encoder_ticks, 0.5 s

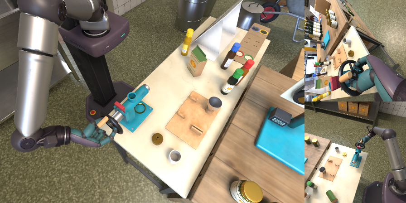R joints 57 63 -11 67 61 93 -16, 443 -336 124, 14 98 -11, 72 -18 -67, 27, tips 14 26 124, 23 68 125, 7 68 125, -10 43 56, -22 42 51. Torso joints 708. Base. Camera 677 -453 649, -26 46 -85, 83 55 4
2696,2763,1919,2815,2742,3102,1863,27,14,26,124,23,68,125,7,68,125,-10,43,56,-22,42,51,708,0,0,2048

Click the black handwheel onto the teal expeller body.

2695,2763,1920,2815,2742,3102,1863,36,14,21,124,24,71,125,6,73,125,-11,42,56,-21,41,52,708,0,0,2048
